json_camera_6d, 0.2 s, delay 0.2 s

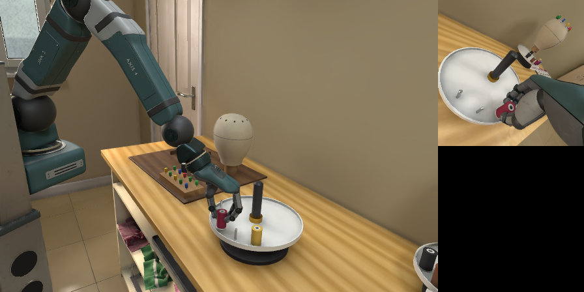R 9 172 734, -4 95 31, 96 12 -26, 17, tips 14 28 124, 24 60 125, 6 61 125. Camera 1308, 3 -95 -32
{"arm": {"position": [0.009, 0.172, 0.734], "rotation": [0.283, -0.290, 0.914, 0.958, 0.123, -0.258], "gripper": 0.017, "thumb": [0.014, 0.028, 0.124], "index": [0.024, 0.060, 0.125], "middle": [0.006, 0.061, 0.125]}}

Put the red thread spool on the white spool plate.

{"arm": {"position": [0.009, 0.178, 0.736], "rotation": [0.284, -0.289, 0.914, 0.958, 0.123, -0.258], "gripper": 0.002, "thumb": [0.015, 0.039, 0.121], "index": [0.023, 0.054, 0.123], "middle": [0.006, 0.056, 0.123]}}
